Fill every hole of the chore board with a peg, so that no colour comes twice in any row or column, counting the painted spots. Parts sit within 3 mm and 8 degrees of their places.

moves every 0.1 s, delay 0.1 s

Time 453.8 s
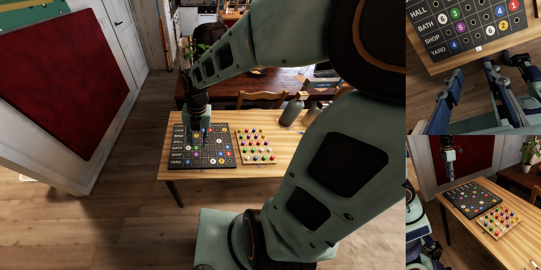C549 R499615340499600500600501494037e537499276

R551516519500498499500
R550517519501498499500
R550518518501498499500
R549518518500498499500
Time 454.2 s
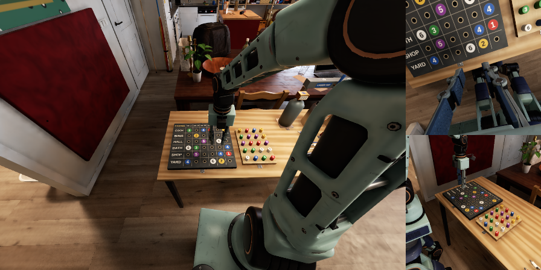C549 R524623350500600500600500498036e543501284

R549520519500498500500
R548523518500498500500
R548525517501498499500
R545527516
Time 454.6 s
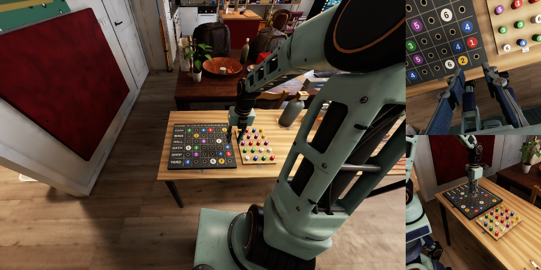C549 R543631358499600499600501501036e550504292

R542529516501499499500
R537532513500499499500
R529533510500499499500
R519531507
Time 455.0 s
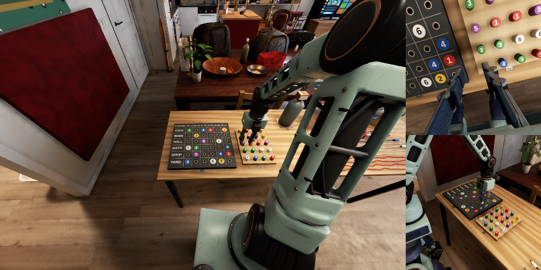C549 R561644364500600499600501503036e559512303

R510526504
R505518502
R502510501
R500505500
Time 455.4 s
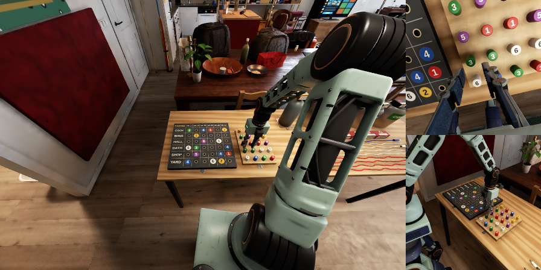C549 R567655367500600499600500503036e563519311

hold
hold
hold
R499502501
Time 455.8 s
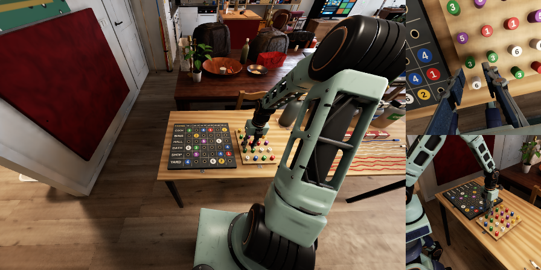C549 R567656367500600500600500503036e563519312

R498506503
R497512504
R497517504e505511511
R498520502
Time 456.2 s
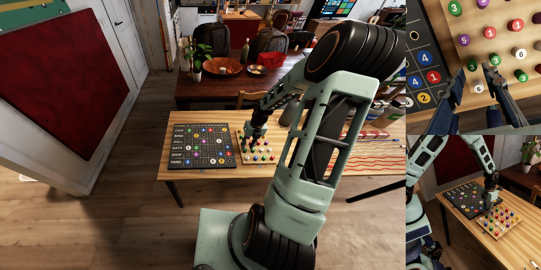C549 R566660368500600500600500503036e563521314

R499520501
R499515500
R500509500
hold
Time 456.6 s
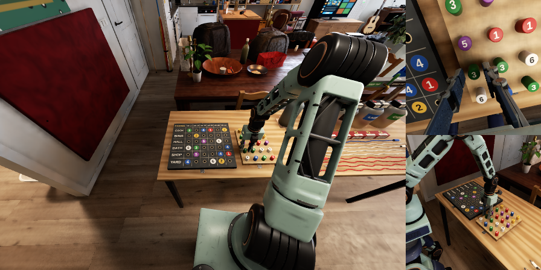C549 R566668369500600500600500503036e565526318

R500501500
hold
hold
R500500500500499500476
hold
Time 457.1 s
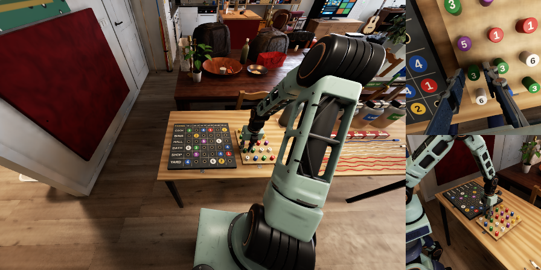C549 R566668369500600500600500503035e565526319

hold
hold
hold
hold
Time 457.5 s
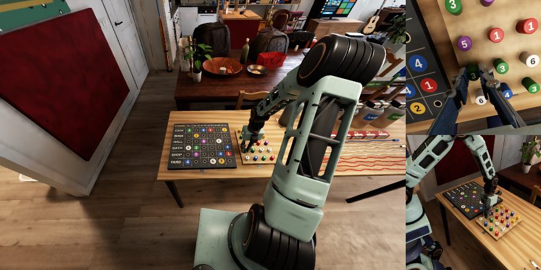C549 R566668369500600500600500504021e565526319

R500498500
R500494500
R500486500
R499477501
R491472508
